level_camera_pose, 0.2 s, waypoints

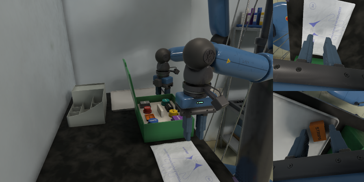R 119 400 934, 0 100 0, 65 0 -76, 47. L 144 310 463, 0 100 0, -99 0 -14, 26. Base. Camera 432, -2 35 94, 100 5 0
R530600483500600500565500424047 L536578366500600500401500486026 B500500500

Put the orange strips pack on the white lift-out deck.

R530601484500600500565500424047
